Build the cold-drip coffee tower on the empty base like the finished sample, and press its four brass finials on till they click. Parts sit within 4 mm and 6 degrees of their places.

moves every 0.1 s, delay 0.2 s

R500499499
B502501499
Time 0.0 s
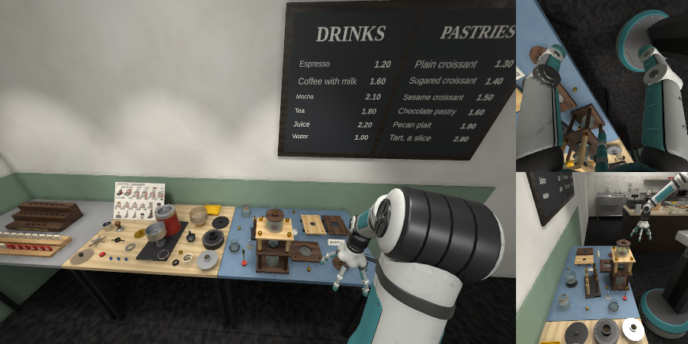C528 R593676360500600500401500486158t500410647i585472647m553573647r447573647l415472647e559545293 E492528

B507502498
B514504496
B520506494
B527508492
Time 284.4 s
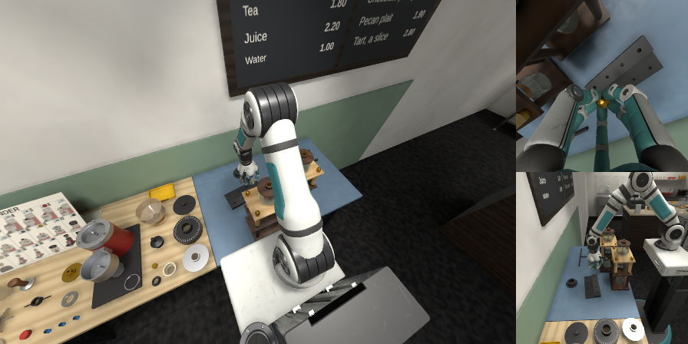C552 R492695390510599494454510588015t500485646i515495646m509513646r491512645l486496646e509554335 E475552

R522452504502473500500
R525454499501474499500m487477482r512483488
R528456494501474499500
R531459489502473499500
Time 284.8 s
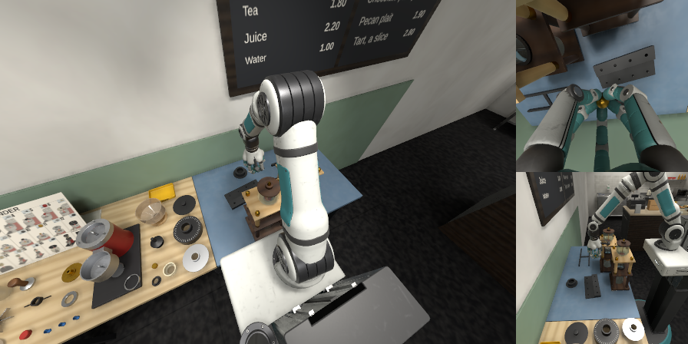C552 R501674393510600501423507563015t500485646i515495646m509513646r491512645l486496646e517544323 E475552

R534462484502474498500
R536466479502475498500
R537471476501475497500
R538475472501476497500
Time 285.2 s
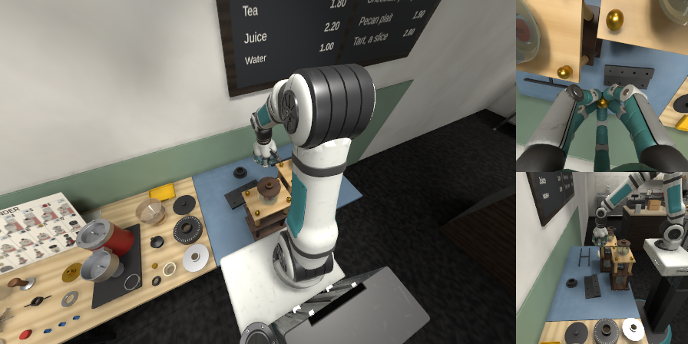C552 R514657389510599508405507529015t500485646i515495646m509513646r491512645l486496646e526535306 E475552

R538481471501478497500
R537487471501481497500
R533495474501484497500
R527503478501487497500
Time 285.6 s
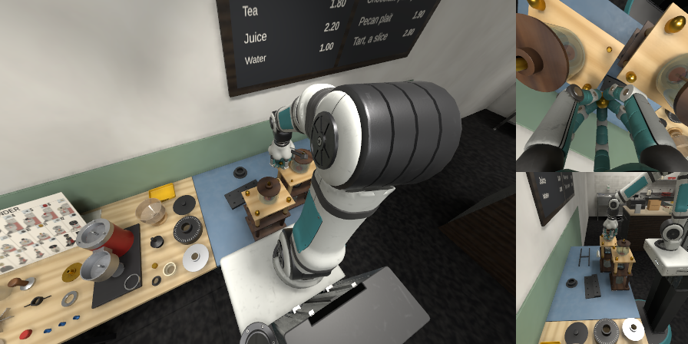C552 R530647377509599514401510495015t500485646i515495646m509513646r491512645l486496646e531531285 E475552

R521513484501489497500
R515522489500490498500
R509525494500492498500
R504523498500494499500
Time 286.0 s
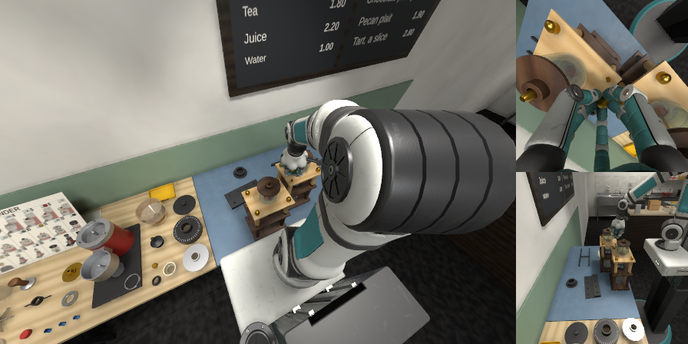C552 R541650369510598518404514476015t500485646i515495646m509513646r491512645l486496646e532531275 E475552

R502516499500497499500
R501507499
hold
hold
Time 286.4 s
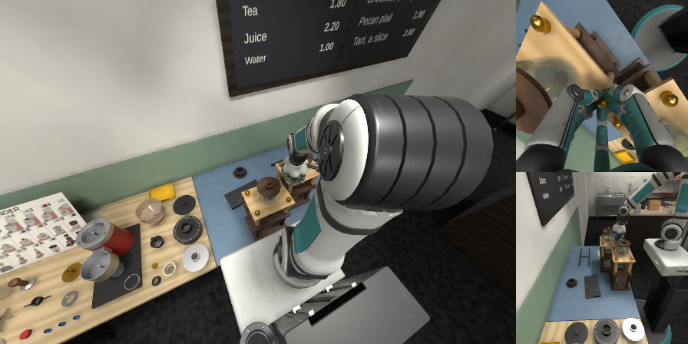C552 R543659367510598518406515469015t500485646i515495646m509513646r491512645l486496646e532530279 E475552

Rt500517490m487476482r511484488
R501501501
R501503502
R501504502
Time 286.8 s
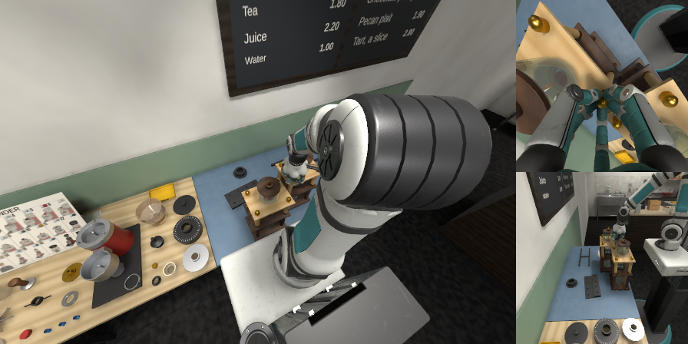C552 R543659367510598518406516469015t500485646i515495646m509513646r491512645l486496646e532530280 E475552

R501505501
R501505500
R501505500
R501505500
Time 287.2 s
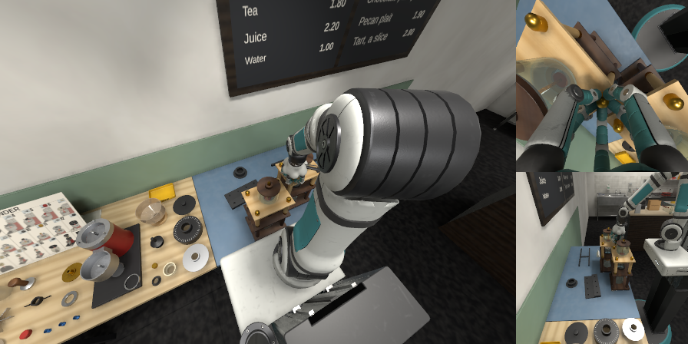C552 R543661368510598518406516469015t500485646i515495646m509513646r491512645l486496646e532530282 E475552

R500505499
R500505499
R501505500
R501503500
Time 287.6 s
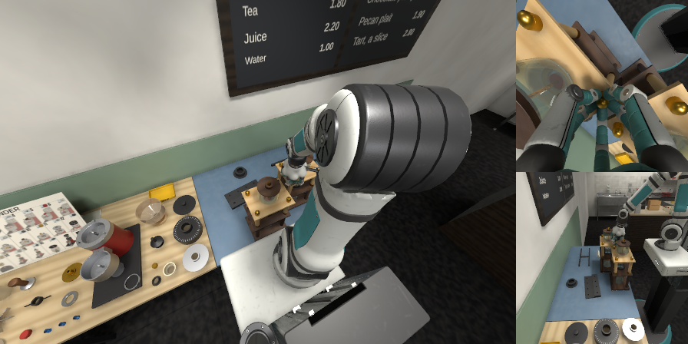C552 R543664368510598518406516469015t500485646i515495646m509513646r491512645l486496646e532531284 E475552

R501499500
hold
R501500500
hold
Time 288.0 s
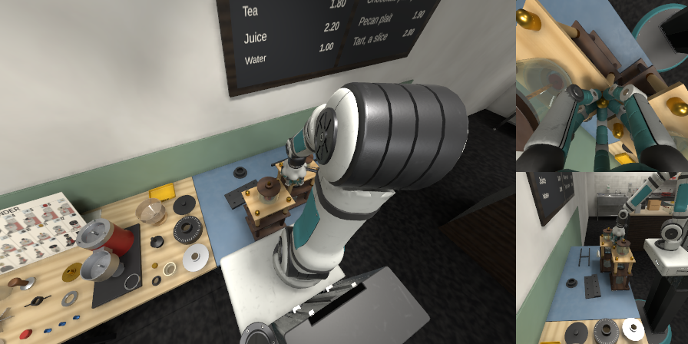C552 R543664368510598518406516469015t500485646i515495646m509513646r491512645l486496646e532531285 E475552

hold
hold
R501505500
R501509500
R501510499
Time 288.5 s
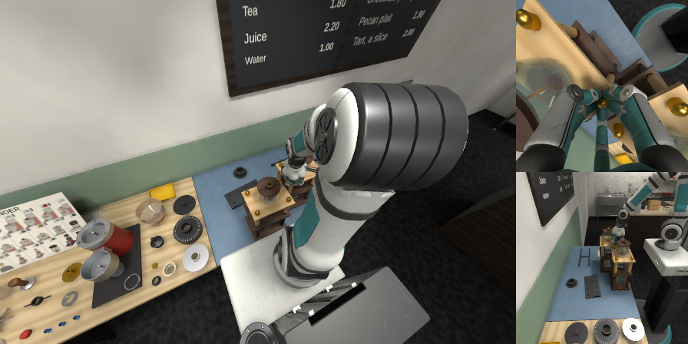C552 R543664368510598518406516469015t500485646i515495646m509513646r491512645l486496646e532531285 E475552

R501511499i477508485m485479484r513482486
R501512499
R501511499
R501505499
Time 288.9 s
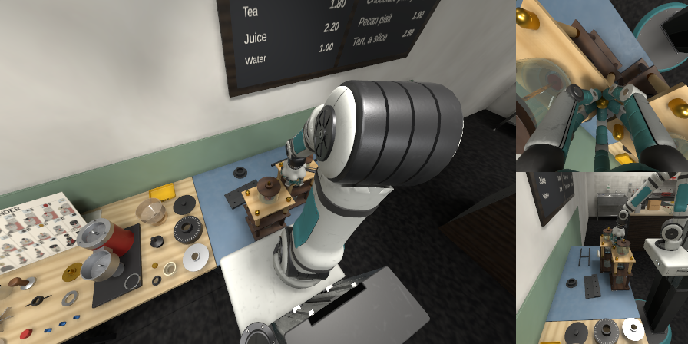C552 R543665369510598519406516470014t500485646i515495645m509513645r491512645l486495645e533531287 E475552

R502500500
R502499500
hold
hold
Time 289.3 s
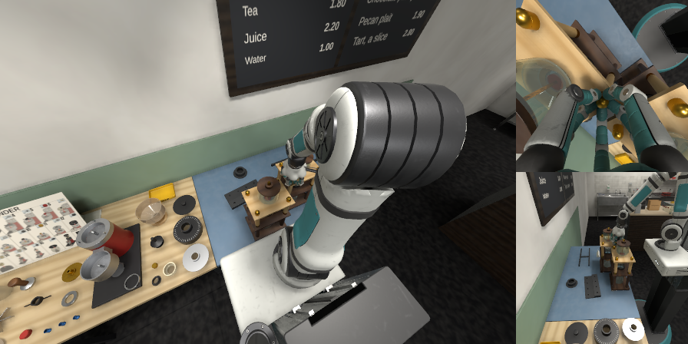C552 R543664368510598518406516469015t500485646i515495646m509513646r491512645l486495645e532531285 E475552

Rt500511494i485505491m491487491r508489492l514505491
Rt500502499i497501499m498498499r502498499l503501499
Rt500499500i501500500m500501500r500501500l499500500
hold
Rt500499499m500500499r500500499l500500499
Ri501500499m501500499r500500499l500500499
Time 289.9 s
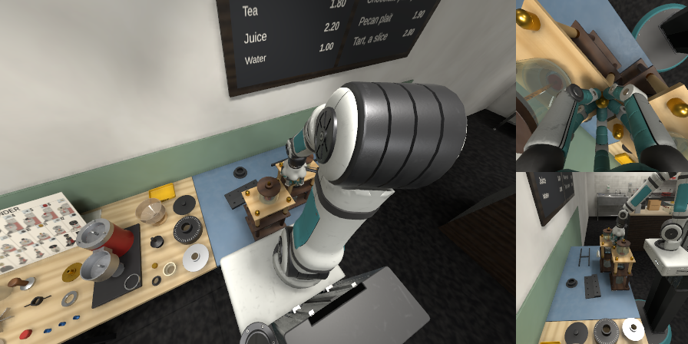C552 R543664368510598518406515469017t500483647i516494646m509514647r490513646l484495646e532531285 E475552

Rt500496500i504499500m503503500r498503500l497499500
Rt500493500i507498500m505506500r496506500l493498500
Rm506506500r495507501l493497500
Ri503499501m506506501r497504502l495498501
R500497499
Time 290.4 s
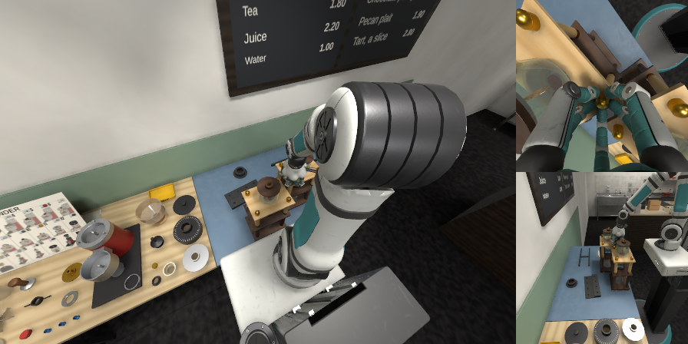C552 R543664368510598518406516469024t500479646i520494646m511517646r488516645l481494646e532531285 E475552

R499490498t500500501r500500501
R499482498m501501501
R499475499m498498501
R498469501m498498500
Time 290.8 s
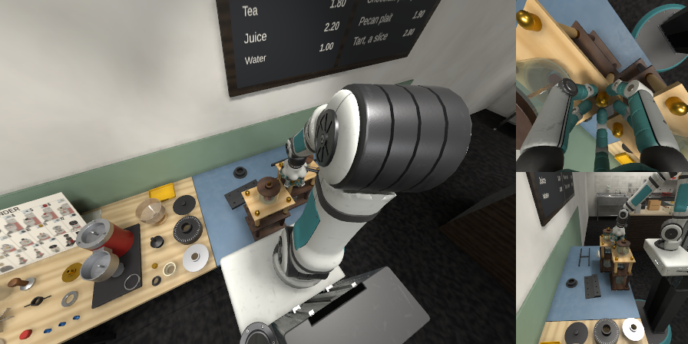C552 R543663368510598518406516469035t500475646i523492647m516522646r485520647l476492647e532531283 E475552

R495461504
R493456507
R491456508m499499500
R491457509
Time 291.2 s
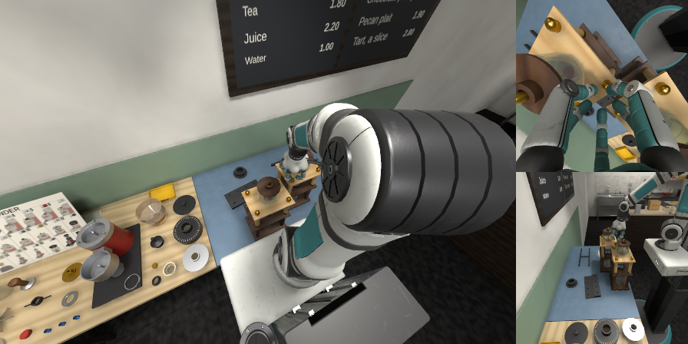C552 R541649368510598519406516470034t500476647i523492647m515521647r485520647l476492647e532531273 E475552

R489457510
R489460509
R490467507
R492478506
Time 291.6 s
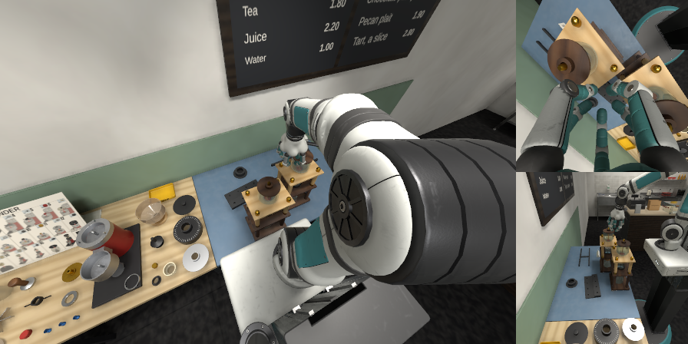C552 R537630372510598518406516469033t500476647i523492647m514520647r485520647l476492647e532531266 E475552

R495492504
R498502503
hold
hold
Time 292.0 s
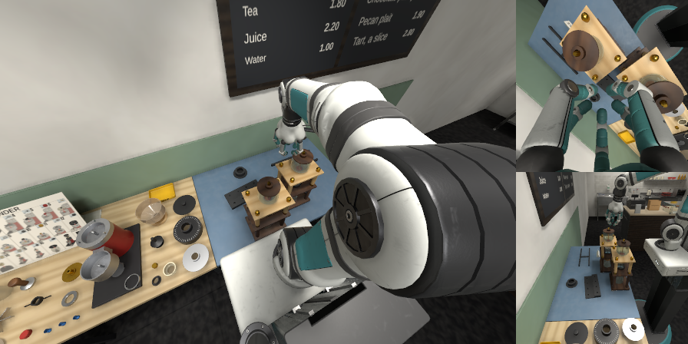C552 R533620375510598518406516469033t500476647i523492647m514520647r485520647l476492647e533531265 E475552

hold
hold
hold
hold
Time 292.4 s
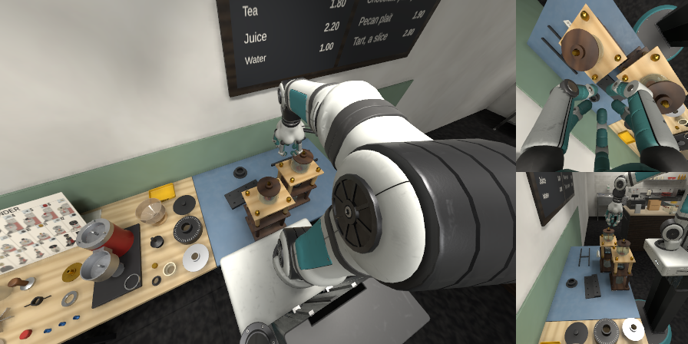C552 R532621375510598518406516469033t500476647i523492647m514520647r485520647l476492647e533531266 E475552

hold
hold
hold
hold
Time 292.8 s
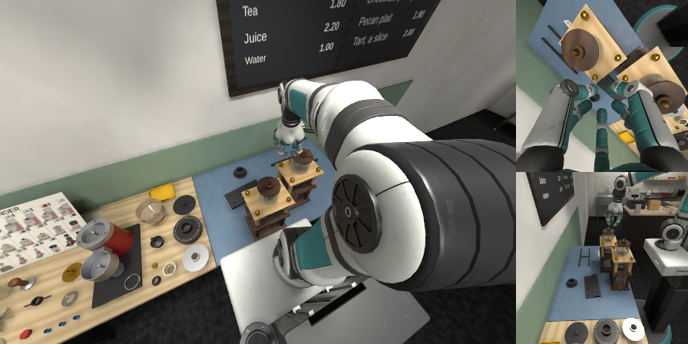C552 R533621375510598518406516469033t500476647i523492647m514520647r485520647l476492647e533531266 E475552

hold
hold
hold
hold
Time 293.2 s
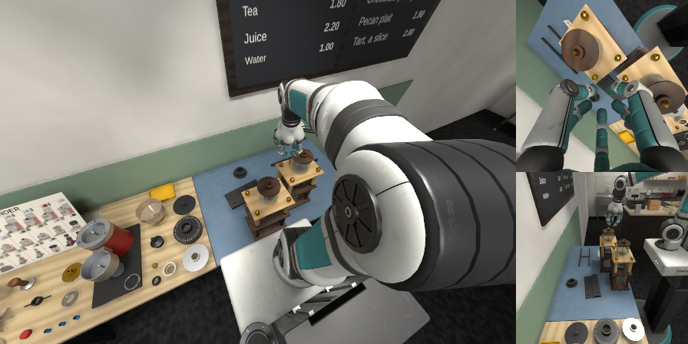C552 R533621375510598518406516469033t500476647i523492647m514520647r485520647l476492647e533531266 E475552

done
